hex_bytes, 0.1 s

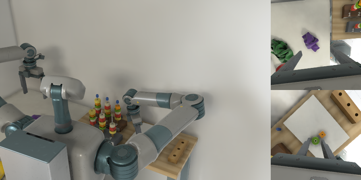R 29 1045 1350, 17 98 4, 20 0 -98, 48. L -556 861 1491, 0 100 0, 92 0 -40, 128. Base. Camera 1090, 0 49 87, 100 -1 0

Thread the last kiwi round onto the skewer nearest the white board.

8007FB8228008008009F9800800800800800800000800800800
